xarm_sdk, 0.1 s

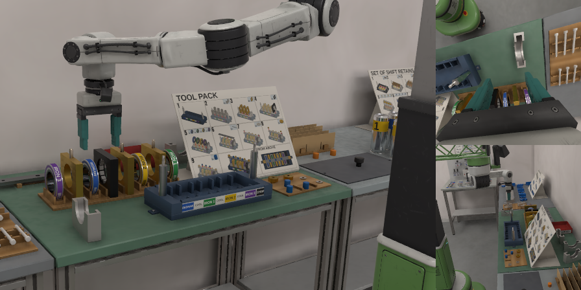R 518 487 213, 0 0 -100, 6 100 -1, 69. Base. Camera -753 1068 584, 78 -57 -26, -58 -81 5
arm.set_servo_cartesian([517.5, 486.8, 212.6, -179.7, -0.2, 176.4])
arm.set_gripper_position(624)
base.move(0.0, 0.0, 0.0)

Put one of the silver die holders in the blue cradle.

arm.set_servo_cartesian([527.5, 516.5, 164.3, -179.7, -0.2, 175.4])
arm.set_gripper_position(416)
